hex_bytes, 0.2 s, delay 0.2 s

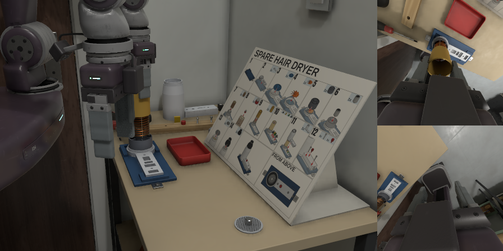R -113 227 542, 1 100 0, -22 0 -97, 71. L -126 252 917, -1 100 0, 56 1 -83, 55. Base. Camera 429, 0 35 94, 100 0 0

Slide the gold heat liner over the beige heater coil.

7FC8017FF8008008003DC8008018AE800800800865800800800
